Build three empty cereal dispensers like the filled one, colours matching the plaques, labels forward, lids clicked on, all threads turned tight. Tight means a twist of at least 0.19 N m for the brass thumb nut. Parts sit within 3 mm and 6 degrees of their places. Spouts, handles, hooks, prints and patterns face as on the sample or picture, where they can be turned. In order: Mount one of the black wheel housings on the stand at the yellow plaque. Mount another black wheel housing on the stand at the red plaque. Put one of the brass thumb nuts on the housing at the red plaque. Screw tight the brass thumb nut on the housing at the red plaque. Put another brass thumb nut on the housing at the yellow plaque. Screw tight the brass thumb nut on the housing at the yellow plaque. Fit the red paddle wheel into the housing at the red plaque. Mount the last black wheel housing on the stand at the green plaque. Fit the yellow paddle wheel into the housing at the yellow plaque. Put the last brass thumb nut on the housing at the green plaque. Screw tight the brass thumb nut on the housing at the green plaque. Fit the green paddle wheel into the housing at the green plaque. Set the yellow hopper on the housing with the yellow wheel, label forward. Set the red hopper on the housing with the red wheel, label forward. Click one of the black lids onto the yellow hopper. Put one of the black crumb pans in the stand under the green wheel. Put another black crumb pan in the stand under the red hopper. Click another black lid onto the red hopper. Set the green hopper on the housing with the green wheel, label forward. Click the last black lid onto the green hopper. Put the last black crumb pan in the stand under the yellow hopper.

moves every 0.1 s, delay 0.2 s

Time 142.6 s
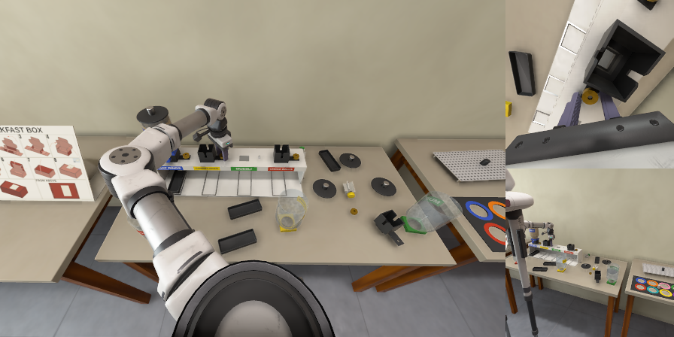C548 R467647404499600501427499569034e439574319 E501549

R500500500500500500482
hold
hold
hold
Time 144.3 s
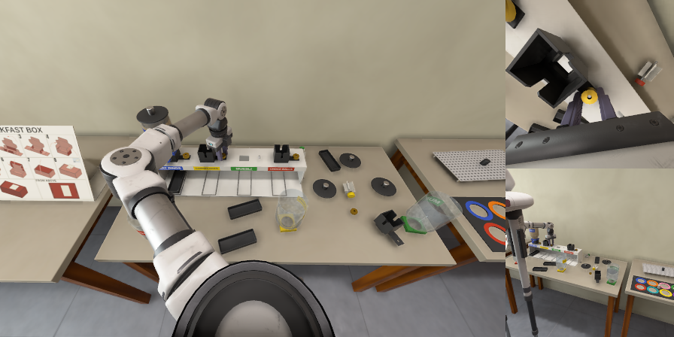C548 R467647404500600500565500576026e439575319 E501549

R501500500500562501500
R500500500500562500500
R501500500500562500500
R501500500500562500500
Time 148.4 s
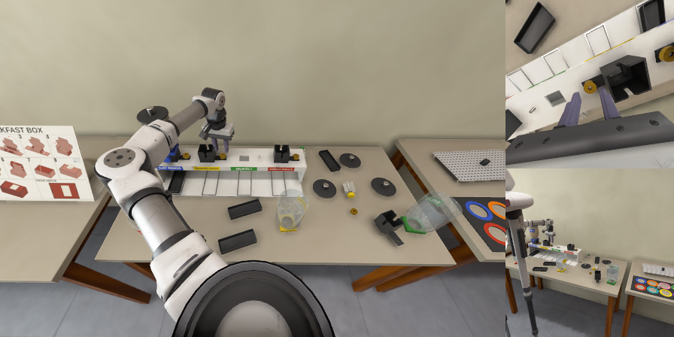C548 R467635404500600501401500517034e438572318 E501549

R513502478500481500500
R514503477499481500500
R514504479499481499500
R512507484500481499500
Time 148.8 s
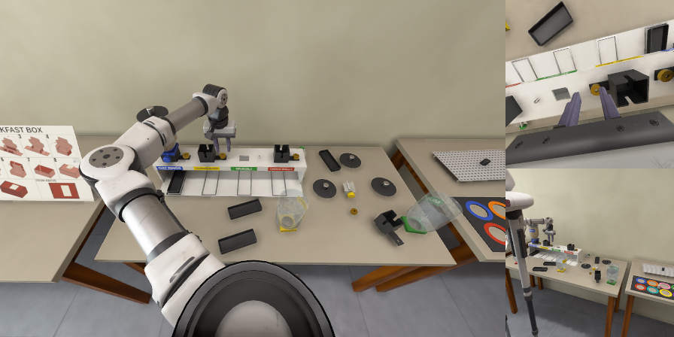C548 R470633398499600501400499496034e435570315 E501549

R508509489500483500500
R503506494500490500500
R501502498
hold
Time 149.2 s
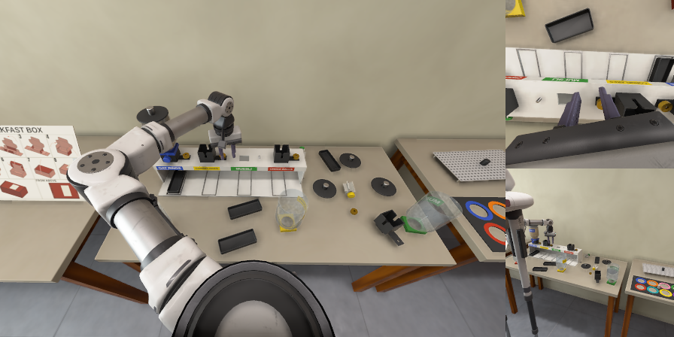C548 R475636391499600501405499468034e432570312 E501549

hold
B503499500
B512495500
B525489500
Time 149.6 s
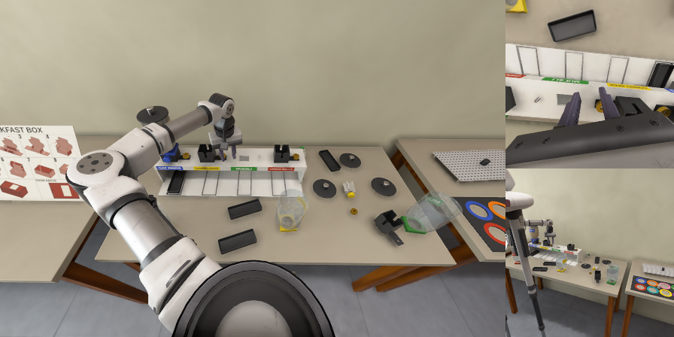C548 R475636391499600501406500467034e432570312 E501549

R501502502499499500500 B539483500
B549479500
B556476500
B559475501
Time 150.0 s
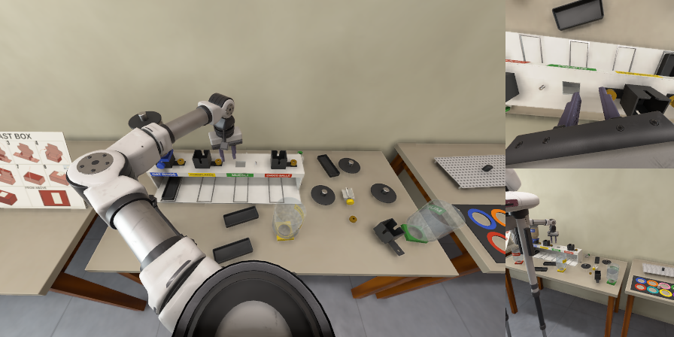C548 R475636391500600501406500466034e431570309 E501549

B558476501
B553478501
B544481500
B533486500
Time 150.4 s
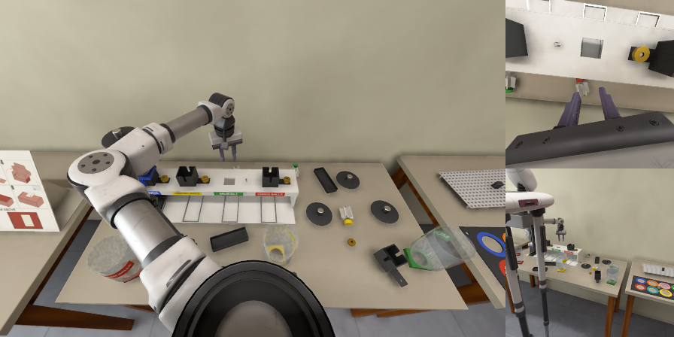C548 R475636390499600500406500466034e433570311 E501549

B519491500
hold
hold
hold
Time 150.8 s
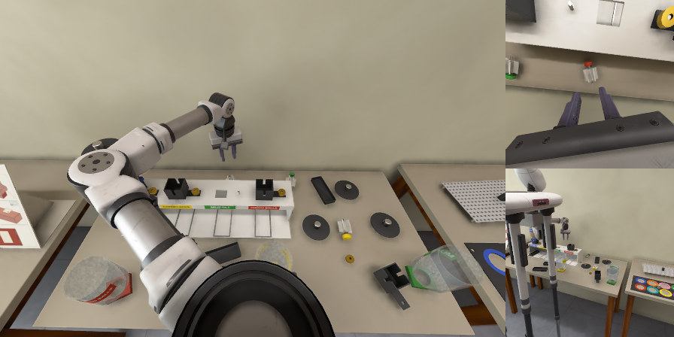C548 R475636390499600500406499466034e433570311 E501549

hold
hold
hold
hold
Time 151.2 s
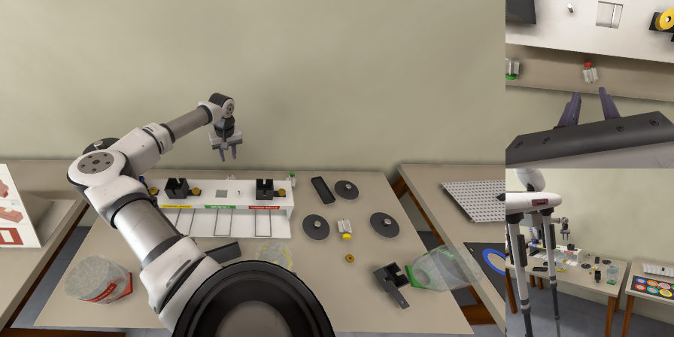C548 R475636391499600500406500466034e433570312 E501549

R500509500
R499520500500500500514
R498531500
R498538501
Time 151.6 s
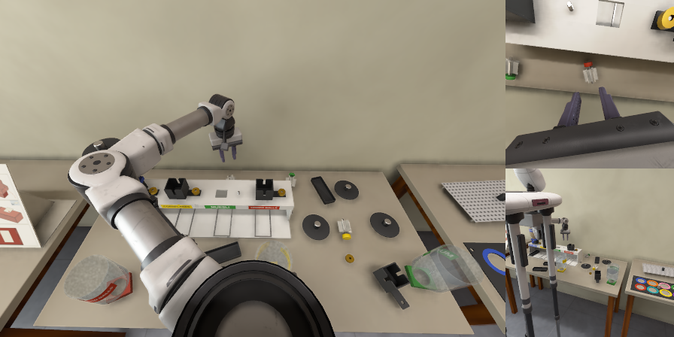C548 R475638391500600500406500466034e433571312 E501549

R499541501
R500539500
R500531500
R500521500
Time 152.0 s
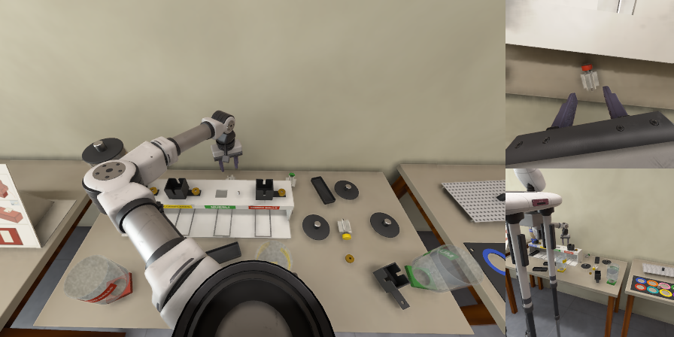C548 R474654391500600500406500466048e433578313 E501549

R500511500
hold
hold
hold
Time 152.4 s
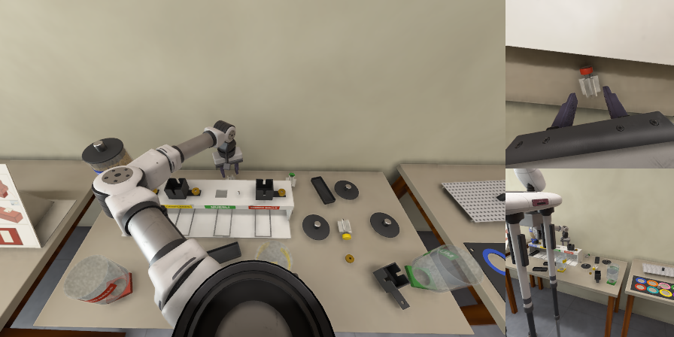C548 R474661391499600500406500466048e434583313 E501549

R500500500
R500502500
R500509501
R501518502501500499500
R501525502
R501528501
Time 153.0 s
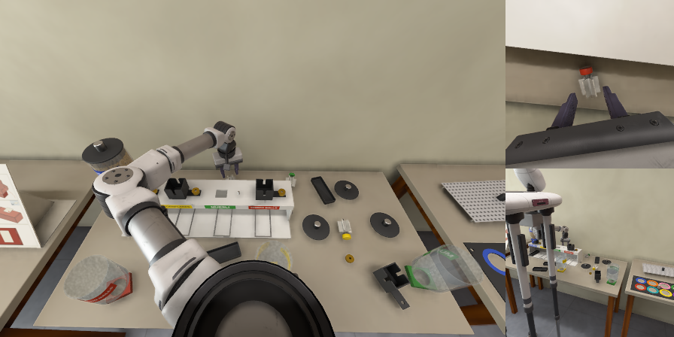C548 R474663391499600500406500466048e434584313 E501549

R500523501500501500500
R500518500
R500509500
hold
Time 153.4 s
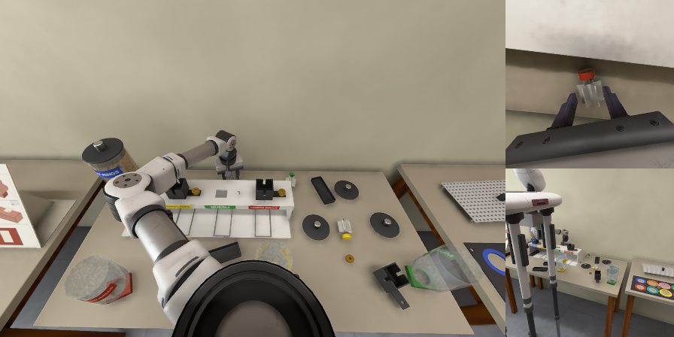C548 R475673392500600501406501467048e436589314 E501549

hold
R500500500500500500474
hold
hold
hold
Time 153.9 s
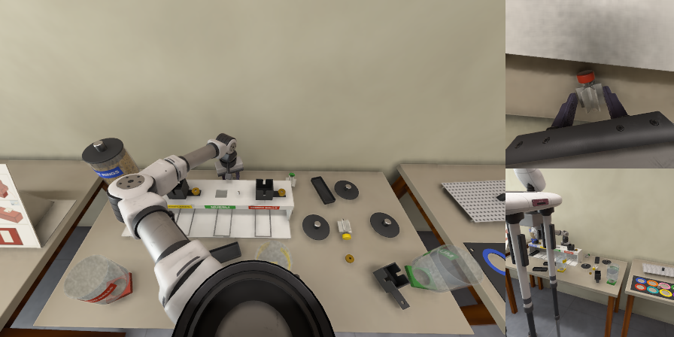C548 R475675392500600501406501467048e436590314 E501549

hold
hold
hold
hold
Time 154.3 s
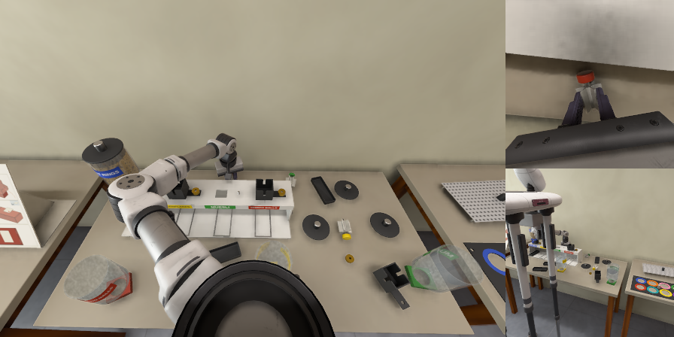C548 R475675392500600501406501467025e436590314 E501549

R500488500
R500475500
R500460500
R500452499
R503446498500501500500e494474496
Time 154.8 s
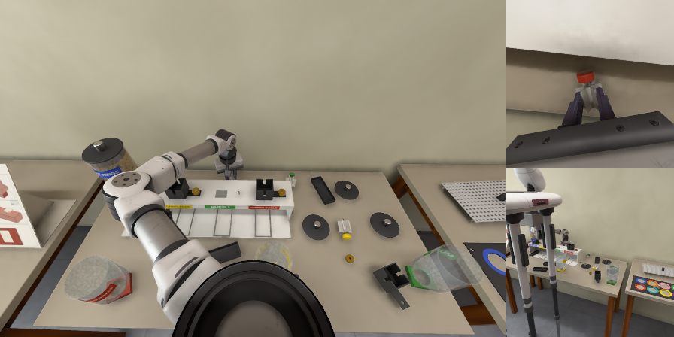C548 R475666392500600501406501467025e435585314 E501549

R506444496500503501500e495474496
R511444492500506501500e498473498
R515445489500508501500e500470499
R522451483499510501500
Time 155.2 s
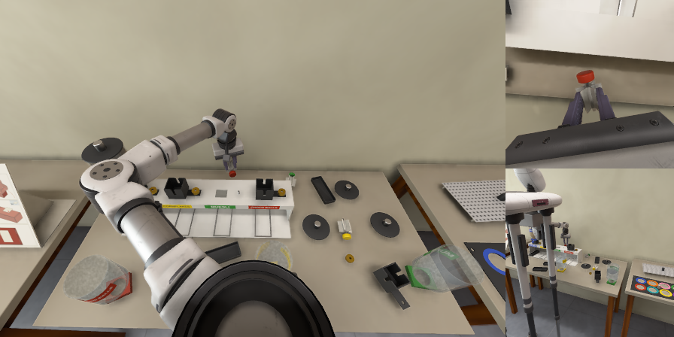C548 R477647390500600502405500470025e433578312 E501549

R528456478499511501500
R533466471499512502500
R536475466500512502500
R538484461499510501500
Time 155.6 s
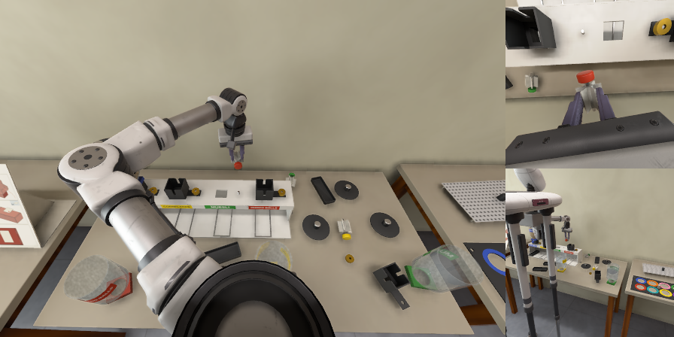C548 R488626381497600501401498486025e433564311 E501549

R537489458499508500500
R534496457499506500500
R530502459
R523509469499501500500
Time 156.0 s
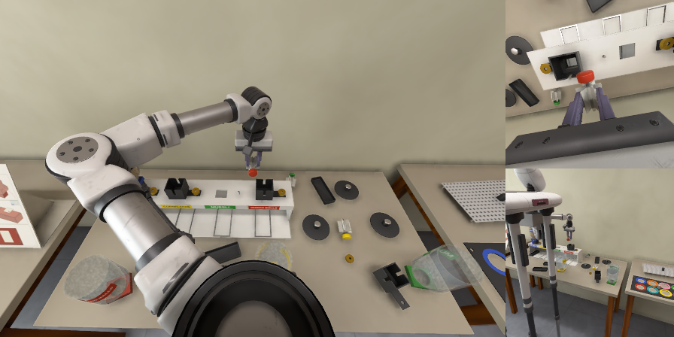C548 R503621365496600501400496498025e433559310 E501549

R515512481
R507509492
hold
hold
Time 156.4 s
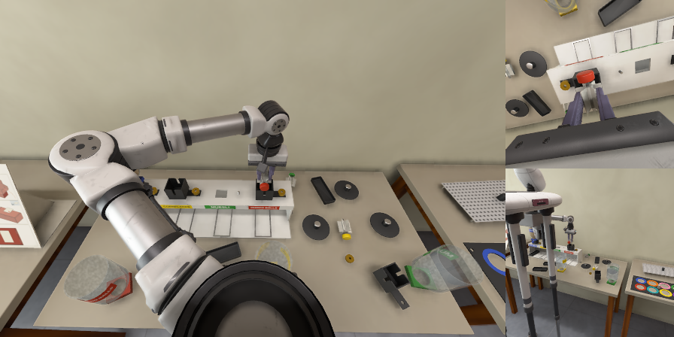C548 R510625356496600501400496499025e434560311 E501549

R501505500500501500500
R501510499
R501515499
R500516500
R500518500
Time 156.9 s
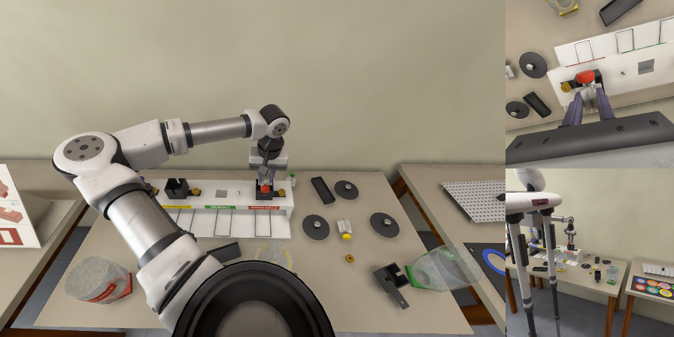C548 R510627355496600501400496500025e434561312 E501549

R500518500
R500518499
R501518500
R501516500
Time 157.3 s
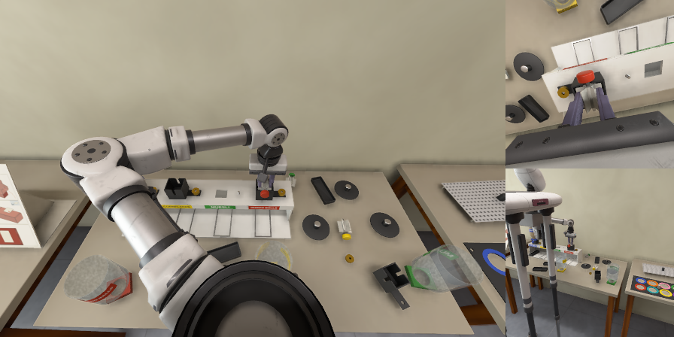C548 R510635356496600501400496500025e434565313 E501549

R500512500
R500507500
hold
hold
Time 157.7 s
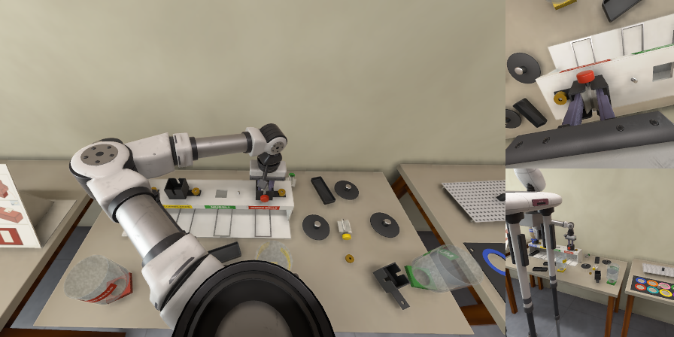C548 R510640356496600501400496500025e435567314 E501549

R501501500
R502501500501499500506
R503501500
hold
hold
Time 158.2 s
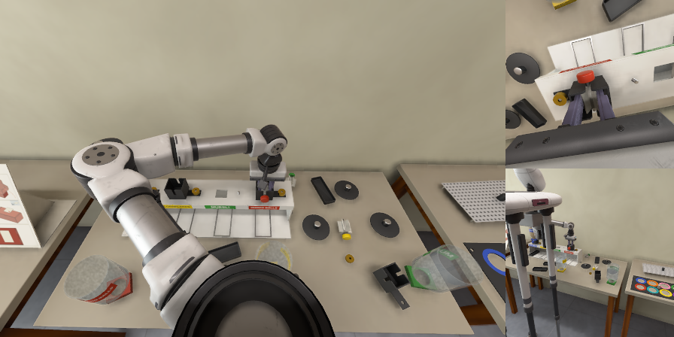C548 R511641356495600501400495499025e435567314 E501549

R501501500500500500500
hold
hold
hold
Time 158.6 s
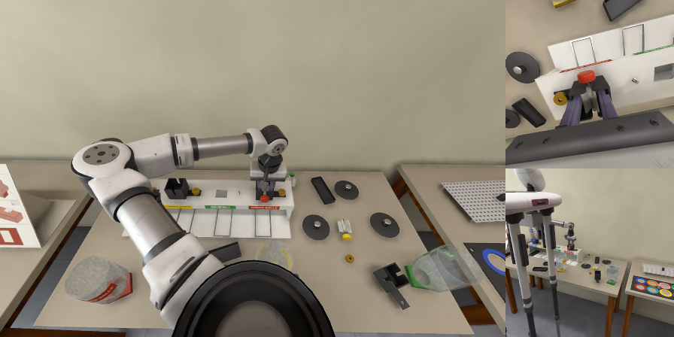C548 R511641356495600501400495499030e435567314 E501549

R501501500
R500501500
R499500500
R499500500
R499500500
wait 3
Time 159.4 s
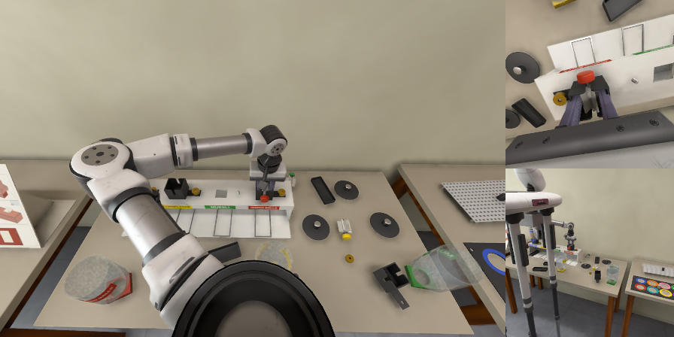C548 R510641356495600501400495499031e434567314 E501549

R500500500500500500494
hold
hold
hold
hold
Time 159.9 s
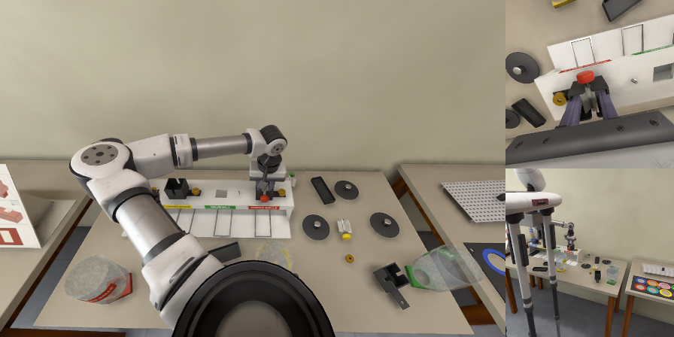C548 R510641355495600501400495499028e434567313 E501549

hold
R500500500500500500505
hold
hold
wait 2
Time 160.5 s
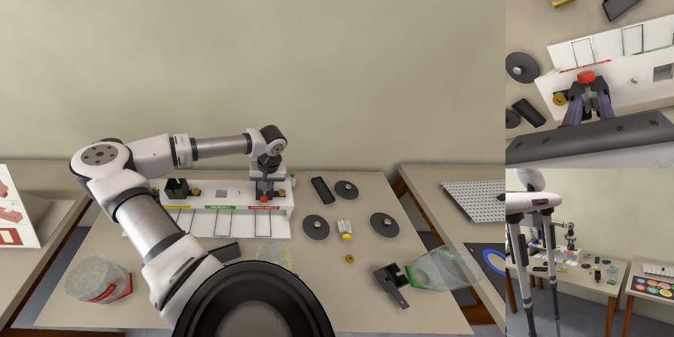C548 R510641355495600501400495499030e434567313 E501549

hold
hold
R499500500500500500489
hold
hold
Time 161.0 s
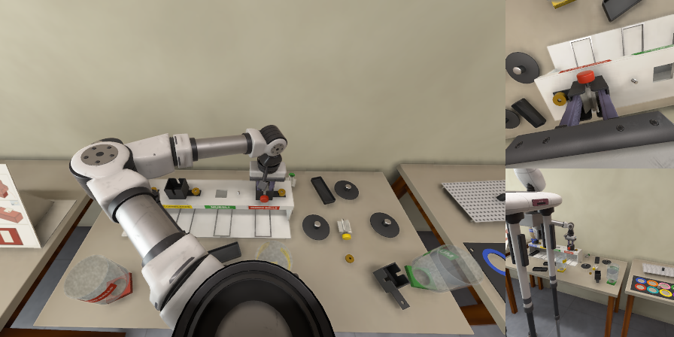C548 R510641355495600501400495499030e434567313 E501549

hold
R501500500
R502500500
hold
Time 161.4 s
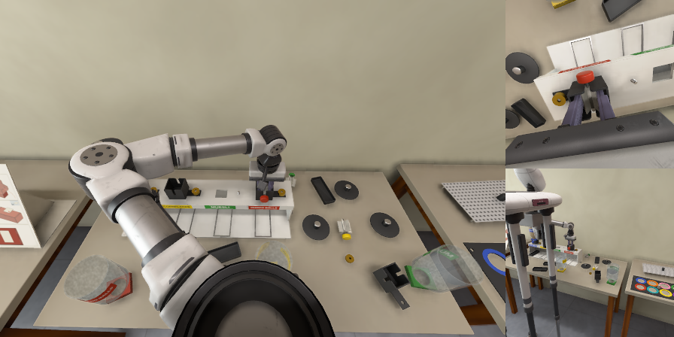C548 R510641355495600501400495499024e434567313 E501549

R501500500500500500494
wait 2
R501500500500500499510
R501500500500500499506
hold
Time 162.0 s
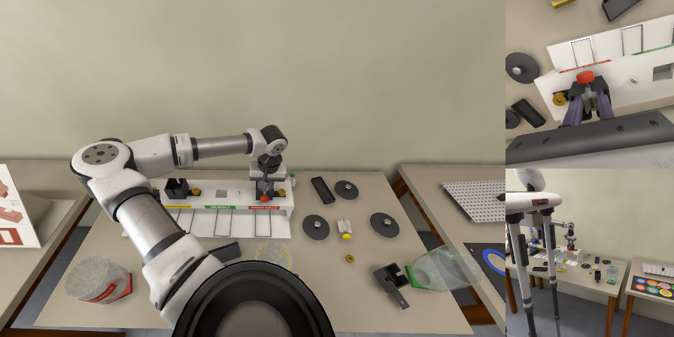C548 R510641355495600501400495500024e435567314 E501549

hold
hold
hold
hold
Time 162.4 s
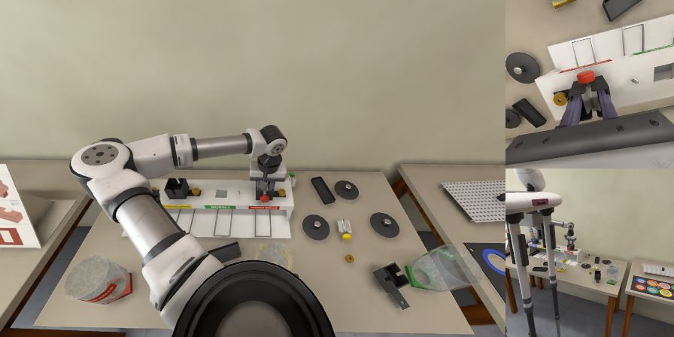C548 R511641355496600501400496500030e434567314 E501549

hold
hold
hold
R500493500
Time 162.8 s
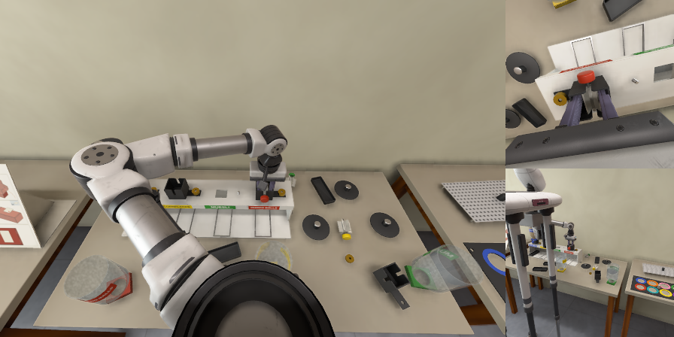C548 R511641355496600501400496500030e435567314 E501549

R500486500
R500480500
R500479500
R499480501
R499483501
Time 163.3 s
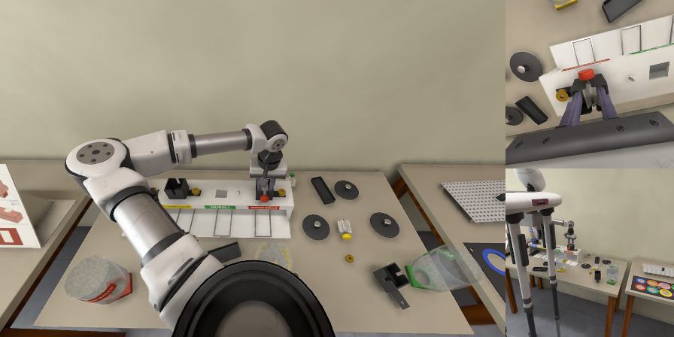C548 R511635355496600501400496499030e434564313 E501549

R500490500
hold
hold
hold
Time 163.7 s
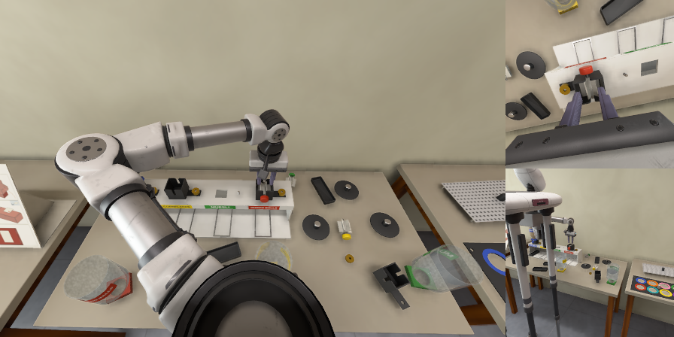C548 R510629356496600501400496499030e434561312 E501549

R501500490500500497513
R502501480500499493500
R502505478499499491500
R502510482499500491500
